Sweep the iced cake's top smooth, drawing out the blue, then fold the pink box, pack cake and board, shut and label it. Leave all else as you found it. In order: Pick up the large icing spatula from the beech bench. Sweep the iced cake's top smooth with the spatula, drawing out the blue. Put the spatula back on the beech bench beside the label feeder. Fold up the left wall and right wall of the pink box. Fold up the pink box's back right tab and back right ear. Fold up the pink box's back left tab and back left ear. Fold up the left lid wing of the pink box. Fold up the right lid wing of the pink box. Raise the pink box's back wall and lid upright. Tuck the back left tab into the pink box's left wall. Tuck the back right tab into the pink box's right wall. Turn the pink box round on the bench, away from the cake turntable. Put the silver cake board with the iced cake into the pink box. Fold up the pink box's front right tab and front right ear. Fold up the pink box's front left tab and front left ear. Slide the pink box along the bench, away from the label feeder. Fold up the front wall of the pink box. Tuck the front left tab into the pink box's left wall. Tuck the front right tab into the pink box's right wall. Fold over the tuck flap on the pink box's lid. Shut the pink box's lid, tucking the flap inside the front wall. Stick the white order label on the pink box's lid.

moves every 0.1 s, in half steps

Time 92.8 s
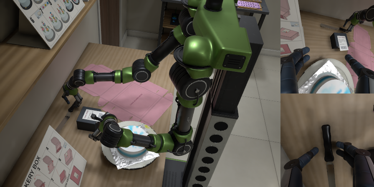C542 R412795551501600500596500471045t500469645i512530646m488530646e514724549 L462745465453575546538470587092t500556645i512447647m488447647e558744445

R504528499
hold
hold
Rt500504500i500497500m500497500
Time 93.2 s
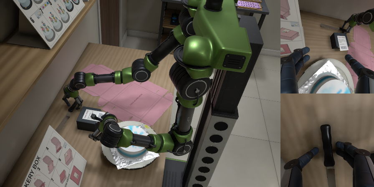C542 R412798551500600500596500471044t500469645i512530646m488530646e514724549 L462745465453575547538470587092t500556645i512447647m488447647e558744445

Rt500505500i500496500m500496500
hold
Rt500505500i500496500m500496500
Rt500505500i500496500m500496500
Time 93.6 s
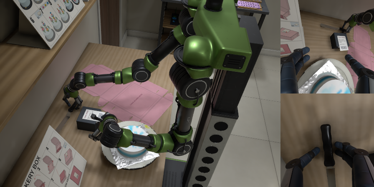C542 R412798551499600500596500471037t500473645i512526646m488526646e514724549 L462745465453575547538469587092t500556645i512447647m488447647e557744445

Rt500505500i500496500m500496500
Rt500505500i500496500m500496500
Rt500505500i500496500m500496500
Rt500505500i500496500m500496500
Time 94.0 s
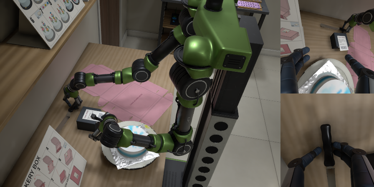C542 R412798551499600500596501471028t500477645i512522646m488522646e514724549 L462745465453575547538470587092t500556645i512447647m488447647e557744445

Rt500505500i500496500m500496500
Rt500505500i500496500m500496500
Rt500505500i500496500m500496500
Rt500501500i500496500m500501500
Rt500508497i500495499m500495499
